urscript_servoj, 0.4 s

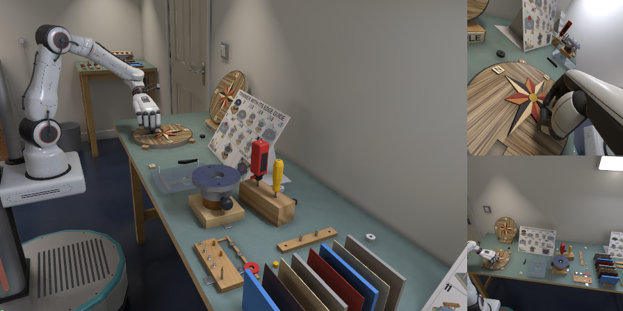R joints -28 13 111 -68 94 100, 524 72 846, 1 -9 -100, 11 -99 9, 0, tips 24 49 155, 26 79 157, 9 61 100, -14 58 88, -30 56 80. Torso joints 360. Base. Camera 141 -1448 1434, 44 80 -41, 89 -46 4
servoj([-0.4864, 0.2198, 1.9320, -1.1833, 1.6336, 1.7372])
rq_move(255)
set_thumb([0.024, 0.049, 0.155])
set_index([0.026, 0.079, 0.157])
set_middle([0.009, 0.061, 0.100])
set_ring([-0.014, 0.058, 0.088])
set_little([-0.030, 0.056, 0.080])
set_torso([0.360])
set_base([0.000, 0.000, 0.0000])

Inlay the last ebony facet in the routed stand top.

servoj([-0.4873, 0.2141, 1.9331, -1.1863, 1.6340, 1.7284])
rq_move(232)
set_thumb([0.025, 0.042, 0.154])
set_index([0.025, 0.090, 0.156])
set_middle([0.009, 0.061, 0.103])
set_ring([-0.014, 0.058, 0.091])
set_little([-0.030, 0.056, 0.082])
set_base([0.000, 0.000, 0.0001])
